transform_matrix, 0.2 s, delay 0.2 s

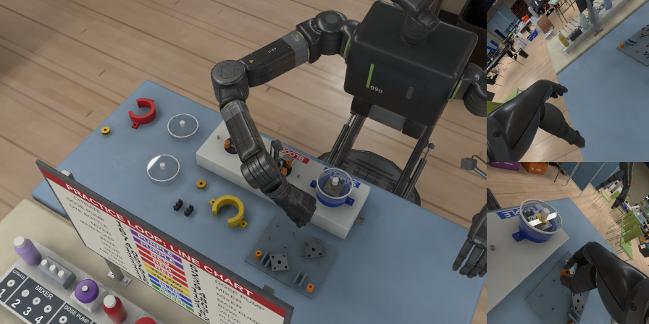R 524 -58 90, 1 0 -100, -28 96 0, 3, tips 15 35 124, 16 61 125, 7 45 65, -10 42 58, -22 41 52. L 439 327 180, 0 0 -100, -100 0 0, 96, tips 15 12 123, 21 -106 124, 4 -106 125, -13 -107 122, -28 -104 102. Base. Camera 1130 148 1200, -50 -31 -81, -53 85 0
right matrix: -0.959 -0.284 0.011 0.524 -0.284 0.959 0.000 -0.058 -0.011 -0.003 -1.000 0.090; gripper: 0.003; thumb: 0.015 0.035 0.124; index: 0.016 0.061 0.125; middle: 0.007 0.045 0.065; ring: -0.010 0.042 0.058; little: -0.022 0.041 0.052
left matrix: 0.001 -1.000 0.000 0.439 -1.000 -0.001 -0.001 0.327 0.001 0.000 -1.000 0.180; gripper: 0.096; thumb: 0.015 0.012 0.123; index: 0.021 -0.106 0.124; middle: 0.004 -0.106 0.125; ring: -0.013 -0.107 0.122; little: -0.028 -0.104 0.102
base: 0.000 0.000 0.000

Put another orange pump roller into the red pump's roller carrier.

right matrix: -0.832 -0.555 0.000 0.438 -0.555 0.832 0.002 -0.138 -0.001 0.001 -1.000 0.129; gripper: 0.000; thumb: 0.016 0.041 0.122; index: 0.016 0.055 0.124; ring: -0.011 0.042 0.058
left matrix: 0.001 -1.000 -0.001 0.439 -1.000 -0.001 -0.001 0.328 0.001 0.001 -1.000 0.180
